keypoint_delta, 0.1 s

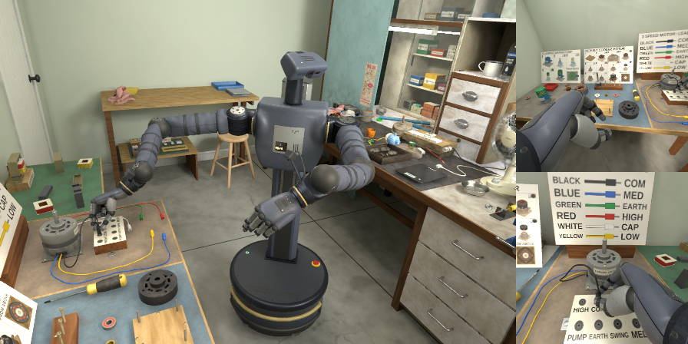R -486 658 912, -5 80 -60, -99 -12 -7, 0, tips 15 38 124, 16 58 126, 6 45 63, -10 43 56, -22 42 51. L 3 504 723, -52 82 25, 64 18 75, 8, tips 15 -30 125, 15 -62 125, 6 -44 74, -10 -40 66, -21 -39 60. Base. Camera 722, 2 43 90, 100 -4 0

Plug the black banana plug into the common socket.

R504509499490501502491499502t505533483i507466481m500500500r500500500l500500500 L499500499500501501500501501t500500499i500499500m500501500r500500500l500500500 B500500500
